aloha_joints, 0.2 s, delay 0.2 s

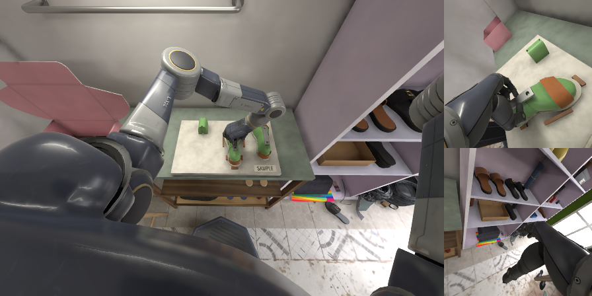R joints 3 113 72 124 -80 -107 -101, 283 -442 327, 9 4 -100, 92 -38 7, 96, tips 15 -12 123, 21 106 124, 4 106 125, -13 107 122, -28 104 102. L joints 7 91 -116 67 -84 103 -11, 478 131 98, -2 -2 -100, 38 -93 1, 7, tips 18 -31 107, 18 -61 108, 6 -45 62, -10 -43 56, -22 -41 51. Torso joints 616. Base. Head 23 57. Camera 98 27 644, 49 21 -84, 40 -92 0
[0.122, 1.586, -2.024, 1.164, -1.461, 1.796, -0.190, 0.08, 0.018, -0.031, 0.107, 0.018, -0.061, 0.108, 0.006, -0.045, 0.062, -0.010, -0.043, 0.056, -0.022, -0.041, 0.051, 0.053, 1.965, 1.248, 2.161, -1.392, -1.861, -1.756, 1.00, 0.015, -0.012, 0.123, 0.021, 0.106, 0.124, 0.004, 0.106, 0.125, -0.013, 0.107, 0.122, -0.028, 0.104, 0.102, 0.616, 0.000, 0.000, 0.000, 0.407, 1.003]

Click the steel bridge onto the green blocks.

[0.119, 1.575, -2.030, 1.158, -1.468, 1.786, -0.190, 0.00, 0.018, -0.038, 0.103, 0.020, -0.053, 0.104, 0.006, -0.045, 0.062, -0.010, -0.044, 0.055, -0.021, -0.041, 0.051, 0.053, 1.965, 1.249, 2.161, -1.391, -1.861, -1.756, 1.00, 0.015, -0.012, 0.123, 0.021, 0.106, 0.124, 0.004, 0.106, 0.125, -0.013, 0.107, 0.122, -0.028, 0.104, 0.102, 0.616, 0.000, 0.000, 0.000, 0.406, 1.002]
